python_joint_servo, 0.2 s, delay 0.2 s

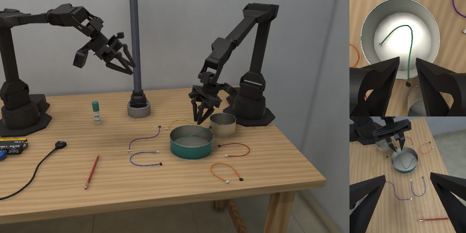R joints 57 8 76 21 60 147, 292 -1 297, 6 66 -75, 100 -9 1, 66. L joints 47 -9 126 7 49 148, 267 218 97, 9 -23 -97, -97 -26 -3, 24. Camera 1145 66 566, -89 7 -46, 8 100 0
right.servo_j([0.989, 0.140, 1.322, 0.369, 1.042, 2.560])
right.gripper.move(0.066)
left.servo_j([0.827, -0.153, 2.205, 0.119, 0.864, 2.588])
left.gripper.move(0.024)

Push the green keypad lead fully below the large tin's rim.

left.servo_j([0.837, -0.034, 2.250, 0.129, 0.760, 2.528])
